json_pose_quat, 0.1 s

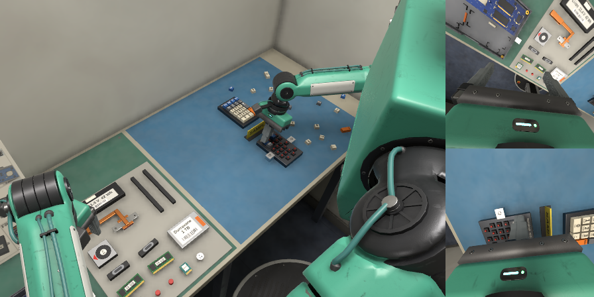R 350 -343 50, 9 21 -97, 91 -41 0, 0. L 560 310 257, 0 0 -100, 0 -100 0, 110. Base. Camera 214 486 943, 21 -62 -76, -92 -39 6
{"right": {"position": [0.350, -0.343, 0.050], "rotation": [0.063, -0.835, -0.539, -0.094], "gripper": 0.000}, "left": {"position": [0.560, 0.310, 0.257], "rotation": [0.001, 1.000, 0.000, -0.001], "gripper": 0.110}, "base": [0.000, 0.000, 0.000]}

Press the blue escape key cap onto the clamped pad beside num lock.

{"right": {"position": [0.349, -0.343, 0.041], "rotation": [0.062, -0.835, -0.539, -0.094]}}
